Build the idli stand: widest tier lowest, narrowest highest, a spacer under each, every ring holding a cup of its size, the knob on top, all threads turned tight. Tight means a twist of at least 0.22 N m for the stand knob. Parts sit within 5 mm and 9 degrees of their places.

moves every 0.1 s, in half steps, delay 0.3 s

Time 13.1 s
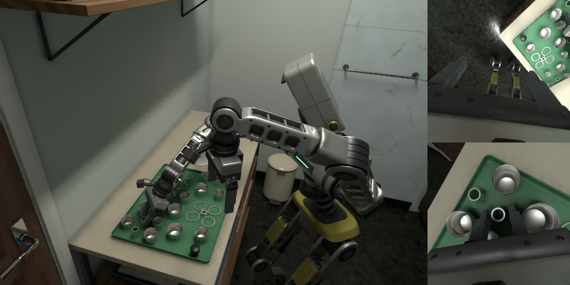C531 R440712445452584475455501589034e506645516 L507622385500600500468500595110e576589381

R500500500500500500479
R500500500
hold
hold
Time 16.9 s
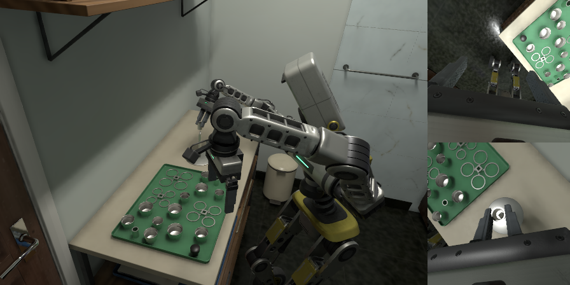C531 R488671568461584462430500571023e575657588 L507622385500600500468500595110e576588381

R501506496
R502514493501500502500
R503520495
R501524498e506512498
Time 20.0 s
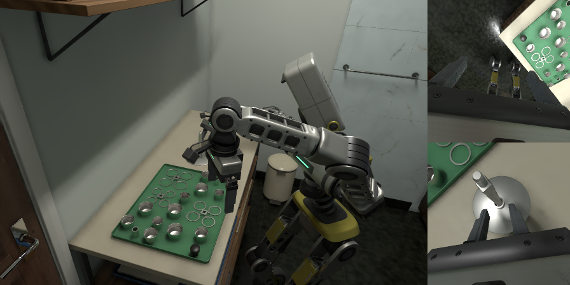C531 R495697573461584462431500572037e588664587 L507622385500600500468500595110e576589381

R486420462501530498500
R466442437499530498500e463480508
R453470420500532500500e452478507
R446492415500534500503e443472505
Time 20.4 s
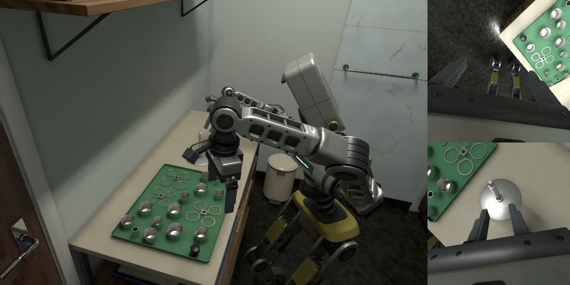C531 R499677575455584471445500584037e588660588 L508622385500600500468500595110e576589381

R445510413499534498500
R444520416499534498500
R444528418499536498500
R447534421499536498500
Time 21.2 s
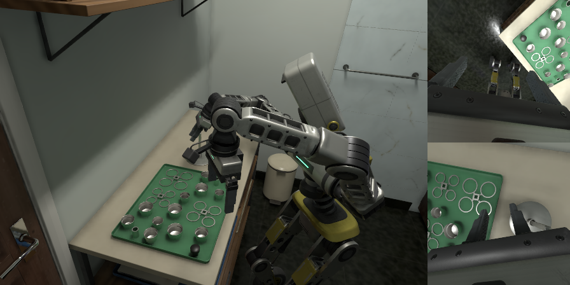C531 R477678540449586496491500600040e557645586 L508622385500600500468500595110e576589381

R459568443498528499500
R466574451500526500500e427494447
R479568468500522500500e447498457
R489554484498514501500
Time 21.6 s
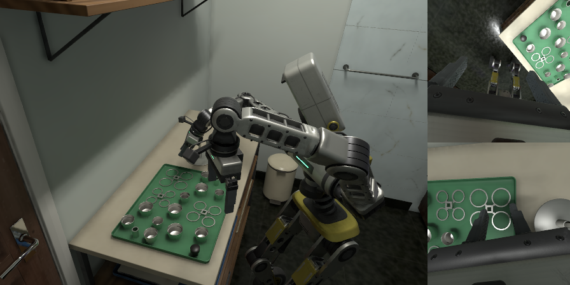C531 R466690525450586507514500599040e537641576 L507622385500600500468500595110e576589381

R497532497498508501500
R500512500500502500500
hold
hold
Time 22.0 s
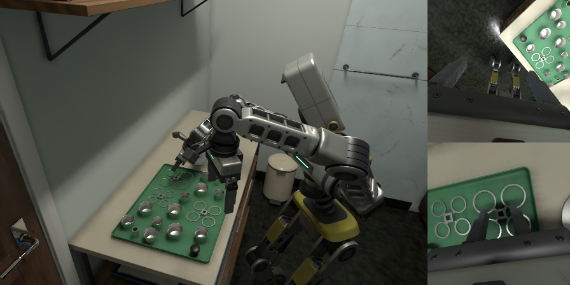C531 R462704520452587514528500596040e530642570 L507622385500600500468500595110e576589381

R499520498
R501540498
R501550498
R499546498
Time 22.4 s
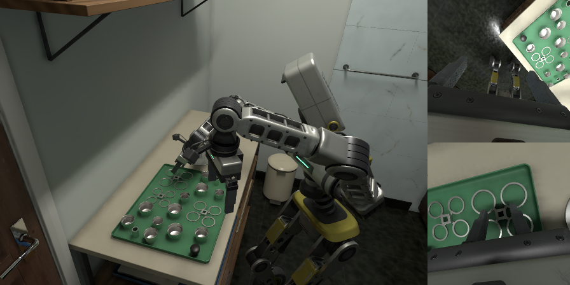C531 R462706519452586514528500596040e529642569 L508622385500600500468500595110e576589381

R500536500
R500524500
R500512500
R500504500
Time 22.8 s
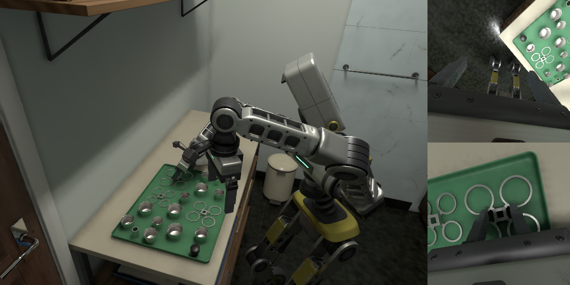C531 R462715519452587514528500596040e528645568 L507622385500600500468500595110e576589381

hold
R500500500500500500474
hold
hold
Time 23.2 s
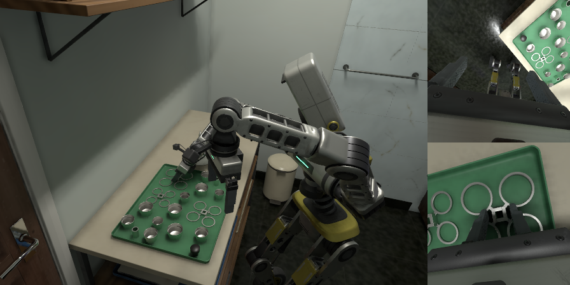C531 R462717519452587514528500596040e527645568 L508622385500600500468500595110e576589381

hold
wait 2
R500474500
R501444504
R507416517
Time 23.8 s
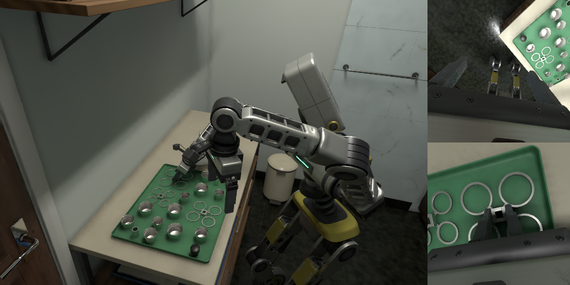C531 R462717519452587514528500596025e527645568 L507622385500600500468500595110e576589381

R517404531
R526404549500498500500
R533412561
R538418570
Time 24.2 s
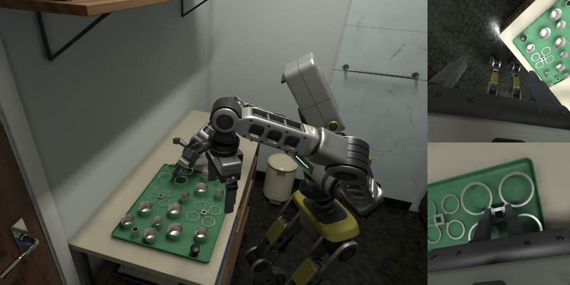C531 R463707520452587514528500596025e530643570 L507622385500600500468500595110e576589381

R539420574
R540426578
R541430580
R544436583
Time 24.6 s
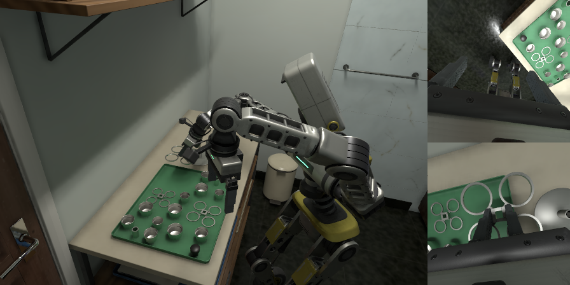C531 R471685535452587513527500596025e547642582 L507622385500600500468500595110e576589381

R547444587e567530519
R548468591e568542514
R545496587500500500500
R531526560
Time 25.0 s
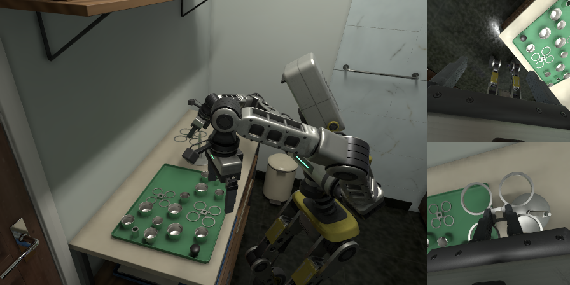C531 R480671552452587513527500596025e562647588 L507622385500600500468500595110e576589381

R514542529
R505532509
hold
hold
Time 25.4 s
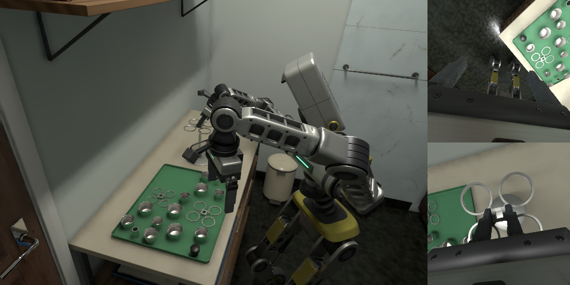C531 R488672567452587513526501596025e575654589 L508622385500600500468500595110e576589381

hold
R498504501
R499510502500498500500
R499520502
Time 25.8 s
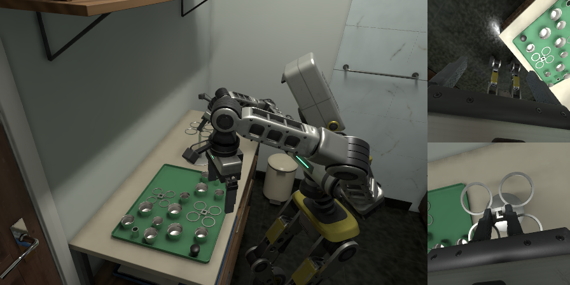C531 R488675568452587513527500596025e575654589 L507622385500600500468500595110e576589381

R500526500
R500526500
R500520500
R502516499
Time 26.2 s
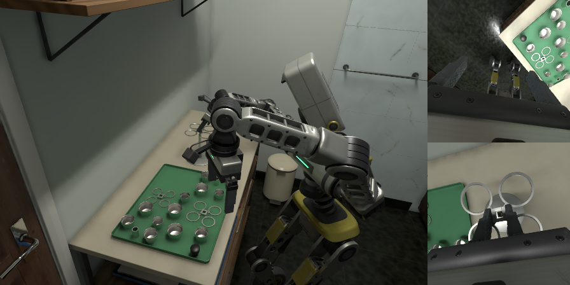C531 R488679568452587513526500597025e577654589 L507622385500600500468500595110e576589381

R502512499
hold
hold
hold
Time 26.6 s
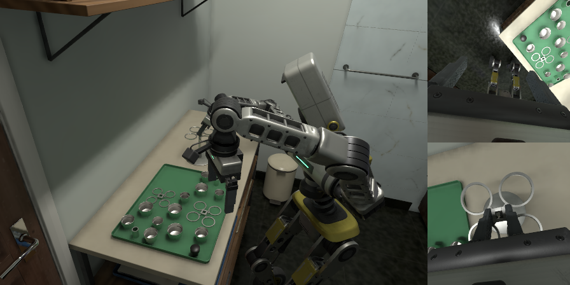C531 R488683568452587513526500597025e578655589 L507622385500600500468500595110e576589381

R500522500e504508499
R500544500
R500558500
R500562500
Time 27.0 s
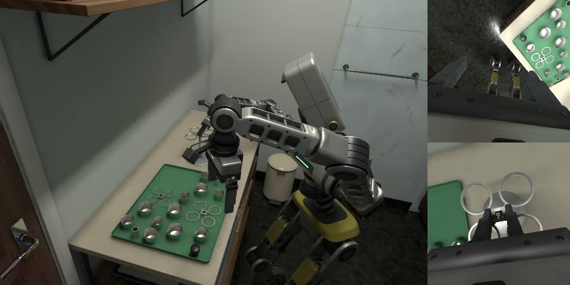C531 R488684568452587513526500597025e579655589 L508622385500600500468500595110e576589381

R500566500
R502564499e508504500
R502554499e504506499
R500544500e500502500
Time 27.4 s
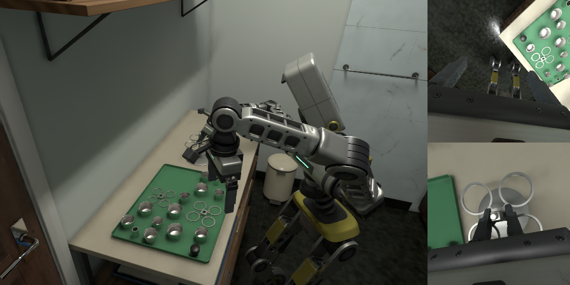C531 R488698568452587513526500597025e581655589 L507622385500600500468500595110e576589381

R500526500
R500510500500500500513
hold
hold
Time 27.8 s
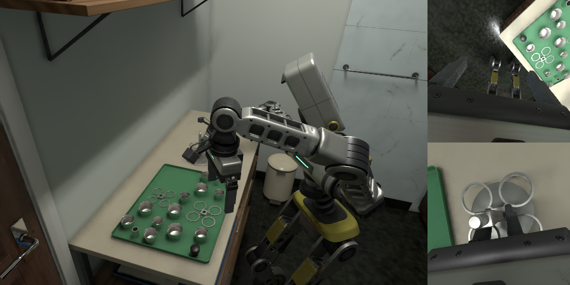C531 R488707568452587513526500597025e581656589 L507622385500600500468500595110e576589381

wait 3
R513478496
R529452492
R542428488e536512496
R546418479e526512495
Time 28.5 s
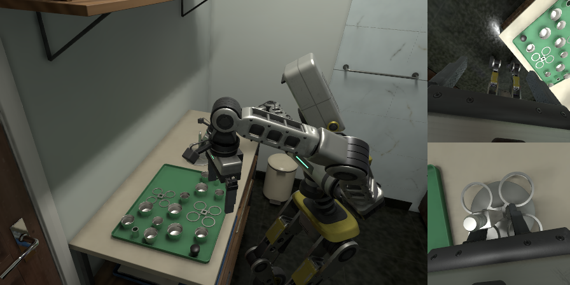C531 R488707568452587513526500597038e582656589 L507622385500600500468500595110e576589381

R534428451499502498500e492500500
R517448419e454488504
R499470399499502498500
R489486391499504498500
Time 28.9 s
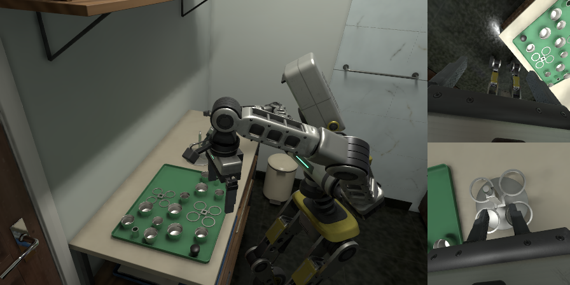C531 R497692564451587513526501597038e587657588 L508622385500600500468500595110e576589381

R484496390499504496500
R480500389499504496504
R478504390499504496500
R479506392499504498510
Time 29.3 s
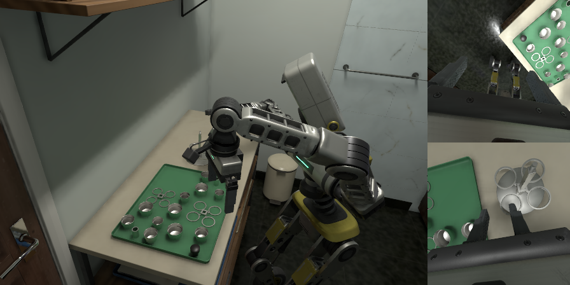C531 R496686543453587514528500596038e566649588 L508622385500600500468500595110e576589381

R477508392499504498500
R476508390497502497511e390454418
R474510391497502497500
R475510393498504499508
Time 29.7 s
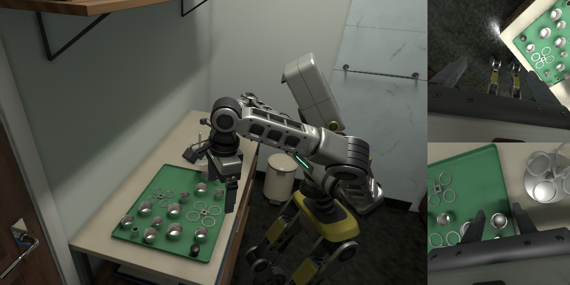C531 R492687520455588515531500595052e539639577 L507622385500600500468500595110e576589381

R474512391499504498500
R474512391499502498500
R475514393497502497500
R475516393497504497500e457496396
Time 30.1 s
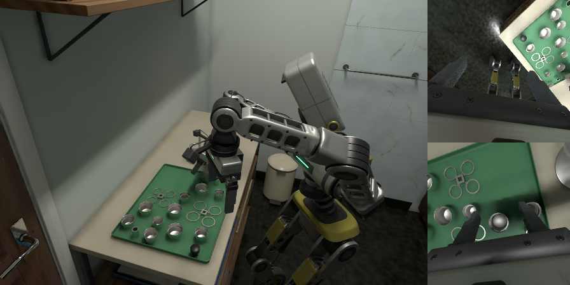C531 R486689497458589515534500594071e519633556 L508622385500600500468500595110e576588381

R473516393e465496389
R473518393498502499500
R473520395498502499500
R471520396498502499500
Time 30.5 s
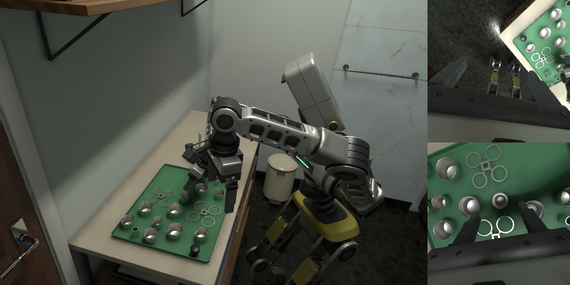C531 R481693474460590516537500593071e509632533 L507622385500600500468500595110e576589381

R471520396500502500500
R473524402500502500500
R476524421
R483522445498500501500
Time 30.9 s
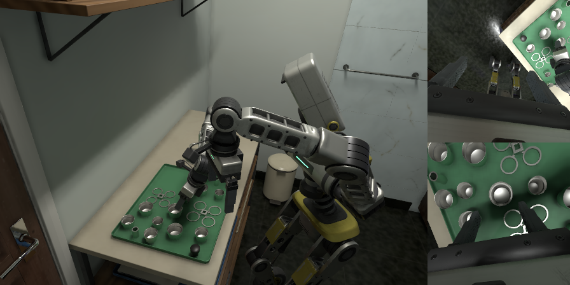C531 R475697451462591516539500592071e506636510 L507622385500600500468500595110e576589381

R490512472498500501500
hold
hold
hold
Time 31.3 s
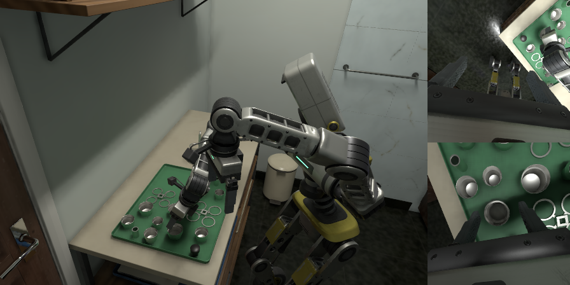C531 R471702436463591516540500592071e508640496 L507622385500600500468500595110e576589381

R498500501
R498502501
R500516500
R502532499
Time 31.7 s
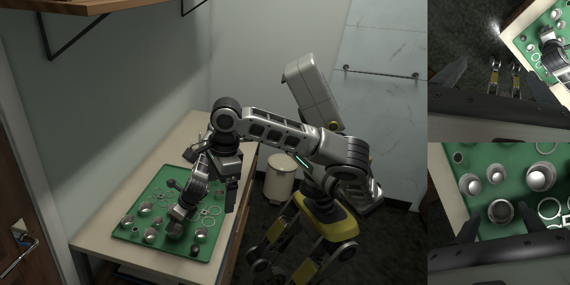C531 R471702435462591516540500592071e508640496 L507622385500600500468500595110e576589381

R502540499
R500536500
R500528500
R500518500
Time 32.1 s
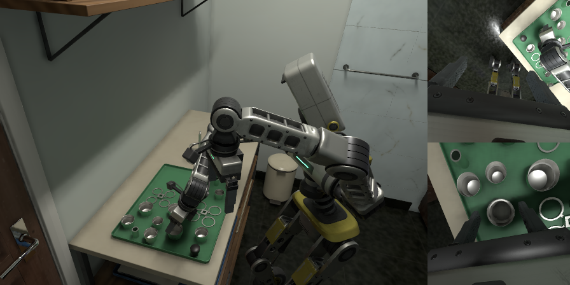C531 R471706435462591516540500592071e508643495 L507622385500600500468500595110e576589381

R500510500
hold
hold
R500500500500500500476
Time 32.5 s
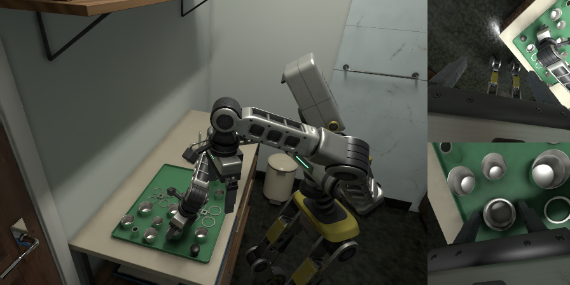C531 R471711435462591516540500592071e509645495 L507622385500600500468500595110e576589381

hold
hold
hold
hold
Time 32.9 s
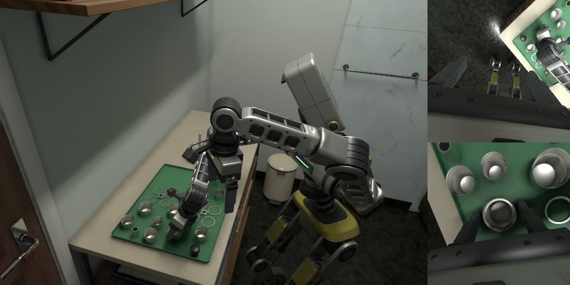C531 R471712435462591516540500592056e509645495 L508622385500600500468500595110e576589381

hold
R500474500
R502448506500502500500
R502434531500510500500
R500440562500520500500
R500456589499530498500
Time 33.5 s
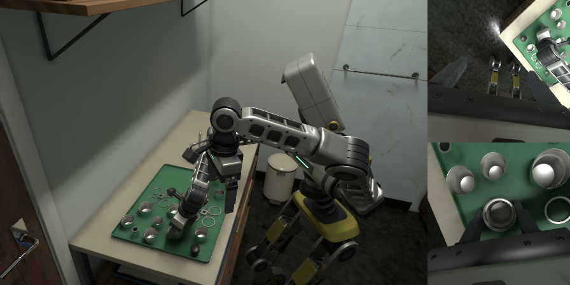C531 R471708436462591516540500592056e508643496 L507622385500600500468500595110e576589381

R501474603499536498500
R504486607502538499500
R504490605502538499500e501484572
R503492603502540499500
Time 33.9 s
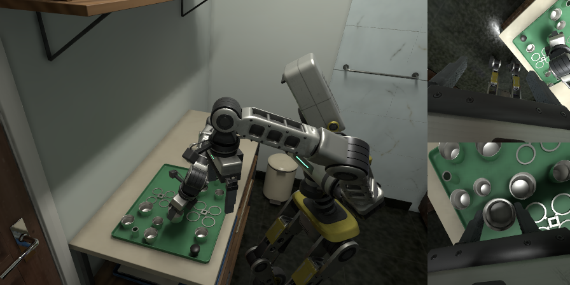C531 R471697450466592521554501584056e506637510 L507622385500600500468500595110e576589381

R504492598500540500500
R505494594500538500500
R504496590502538499500
R504496590502538499500
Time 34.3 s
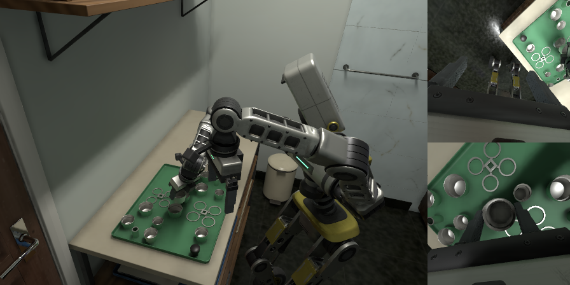C531 R472695472473591531576501565056e507635526 L508622385500600500468500595110e576589381

R504496590500538500500
R505498588500538500500
R505498588499538498500
R505498588499540498500
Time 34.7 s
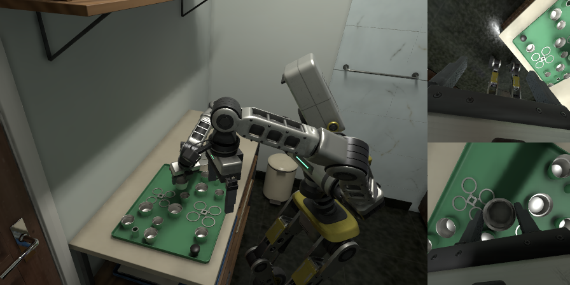C531 R473694492483591537591501541056e510635539 L507622385500600500468500595110e576589381

R505498588500540500500
R505500588502538499500
R506500590502538499500e530498548
R507500592502538499500
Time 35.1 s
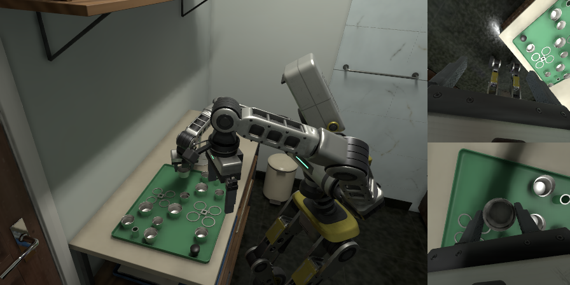C531 R474694511495592540599500513056e516637551 L507622385500600500468500595110e576589381

R507500593500538500500
R506502598500538500500
R507502600500538500500
R507504602502536499500
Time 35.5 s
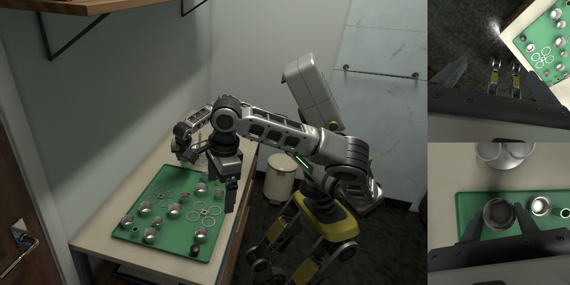C531 R475694530506591540599500485056e522637562 L508622385500600500468500595110e576589381

R509506601502534499500
R509508585500528500500
R508510560501520502500
R507506531
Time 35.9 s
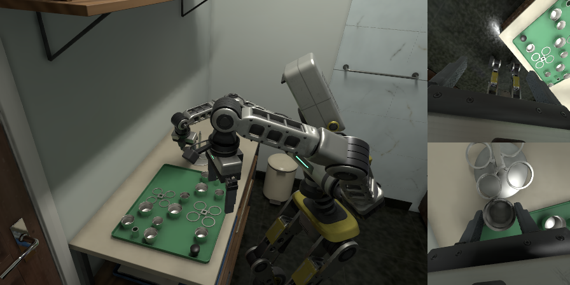C531 R477694552517591537591500458056e530640570 L508622385500600500468500595110e576589381

R503502510
hold
hold
R500514500
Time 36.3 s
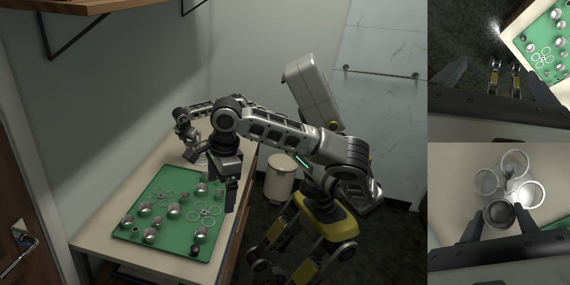C531 R479696563521591535585500448056e533641573 L508622385500600500468500595110e576589381

R500528500
R500538500
R500540500
R502534499
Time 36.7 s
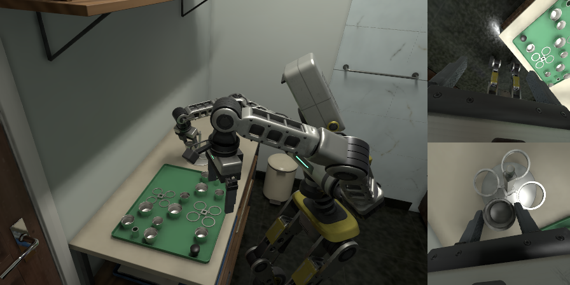C531 R479698563521591535585500448056e533641573 L508622385500600500468500595110e576589381

R500524500
R500512500
R500506500500500500512
hold
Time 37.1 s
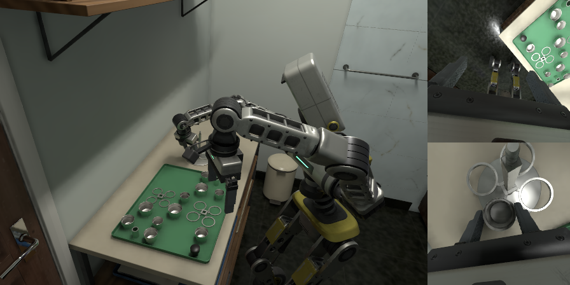C531 R479706562521591535585500448056e532643572 L507622385500600500468500595110e576589381

hold
hold
hold
hold
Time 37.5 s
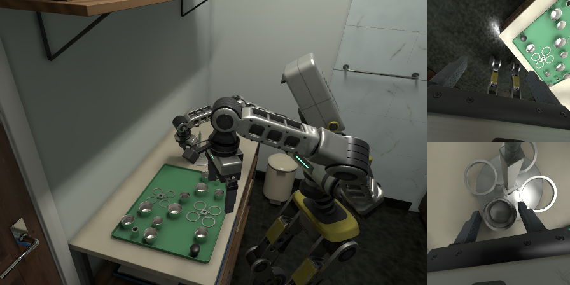C531 R479707563521591535585500448068e532643572 L507622385500600500468500595110e576589381

R488486480
R476472459
R464466435501490498500e459478457
R459466420503478497500e450478445
R459474410506470498500
R463486411506466498500
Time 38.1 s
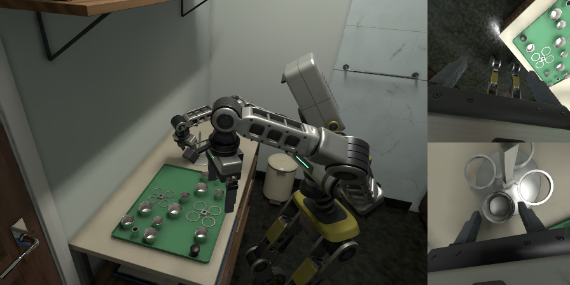C531 R475703557521591535586500448068e527641567 L508622385500600500468500595110e576589381

R464494414506462498500
R467496418506462498500
R468496422506462498500
R469496424506462500503
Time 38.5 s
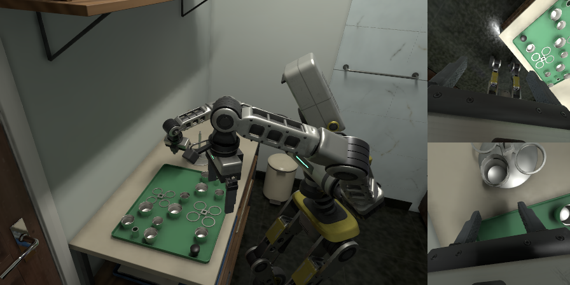C531 R467698538514589543595500469068e517639554 L507622385500600500468500595110e576589381

R471498425506462500500
R471498425506462500500
R471500425506462500500
R469500426504462501500
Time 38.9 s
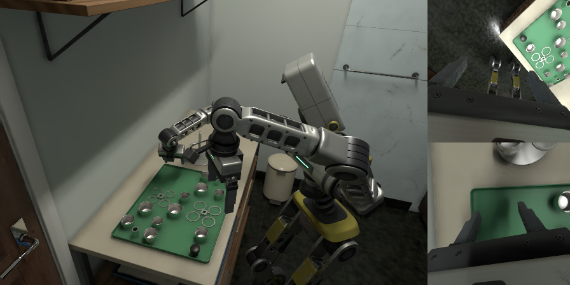C531 R460698521501587549600500497071e511638542 L507622385500600500468500595110e576589381

R469500426505462503500
R469500426505462503500
R471502423507462502500
R469502419505462503500
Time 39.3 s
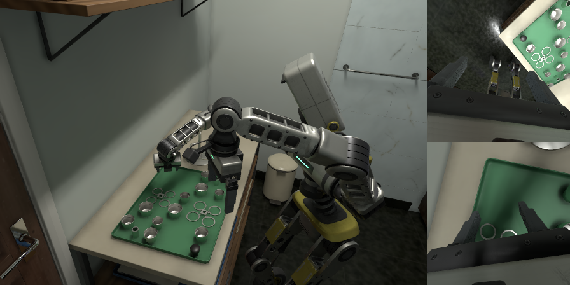C531 R454697505487585551597500525071e507638529 L507622385500600500468500595110e576589381

R469502417505462505500
R468504413505462505500
R467506410505462505500
R466510408504464505500
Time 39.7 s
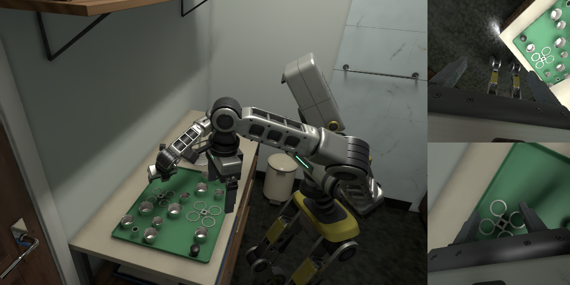C531 R447698488471582549586500551071e506639516 L507622385500600500468500595110e576589381

R472512423503470503500
R480514443503478503500
R490510470
hold
